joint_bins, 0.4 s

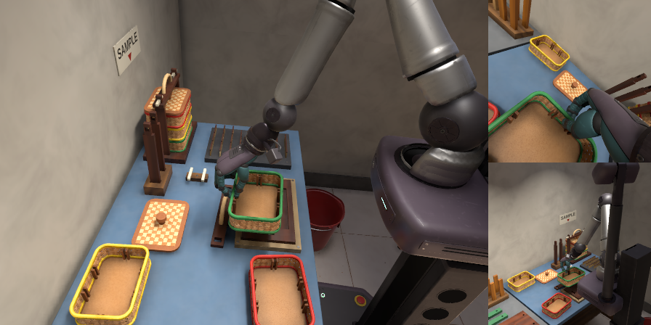R joints 40 46 30 124 7 -11 -42, 460 -31 139, -10 2 -99, 97 22 -10, 0, tips 18 42 124, 20 55 123, 7 53 121, -10 40 66, -21 39 60. Torso joints 814. Base. Camera 398 548 717, 6 -77 -63, -99 -13 6

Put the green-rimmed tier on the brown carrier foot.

170 158 131 118 91 134 109 0 128 128 128 128 128 128 128 128 128 128 128 128 128 128 128 128 128 128 128
